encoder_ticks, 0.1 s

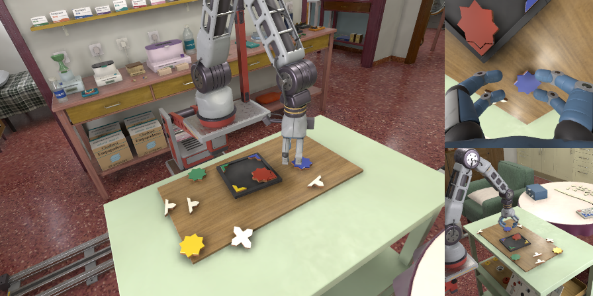R joints -6 22 123 0 35 -130, 753 43 57, 1 0 -100, -72 70 -1, 48, tips 18 -32 131, 18 32 130, -18 32 131, -18 -32 131. Torso joints 336. Base. Camera 1244 -395 557, -76 32 -57, 46 88 -12
1984,2302,3442,2043,2444,572,48,18,-32,131,18,32,130,-18,32,131,-18,-32,131,336,0,0,2048

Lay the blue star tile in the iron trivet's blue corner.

1952,2319,3428,2052,2444,583,48,18,-31,131,18,32,130,-18,32,131,-18,-31,131,336,0,0,2048
